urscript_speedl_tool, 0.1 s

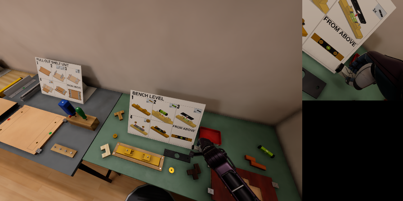R 256 665 220, 0 100 0, 30 0 95, 13, tips 12 27 104, 20 52 105, 5 53 105, -8 35 48, -18 35 44. Base. Camera 1586, 0 77 64, 100 0 0

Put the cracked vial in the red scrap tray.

speedl(in_tool([0.000, 0.000, 0.000, 0.00, 0.00, 0.00]), a=5)
rq_move(254)
set_thumb([0.000, 0.000, 0.000])
set_index([0.000, 0.000, 0.000])
set_middle([0.000, 0.000, 0.000])
set_ring([0.000, 0.000, 0.000])
set_little([0.000, 0.000, 0.000])
set_base([0.056, -0.218, -0.05])
